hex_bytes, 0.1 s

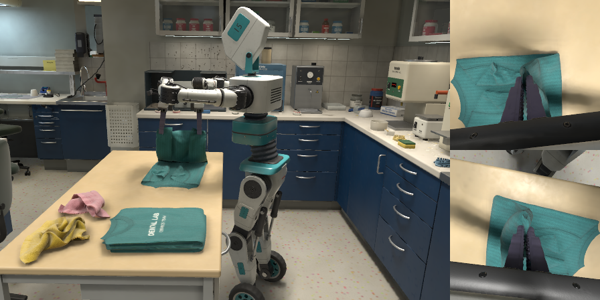R -130 429 1936, 0 100 0, 3 0 -100, 6. L -333 429 1938, -13 99 -1, -3 1 100, 6. Base. Camera 1442, 0 26 97, 100 -2 0

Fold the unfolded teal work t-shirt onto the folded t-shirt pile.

7FD7DE7FD80080081AF2480283B8017FB7FC816F1E800800820
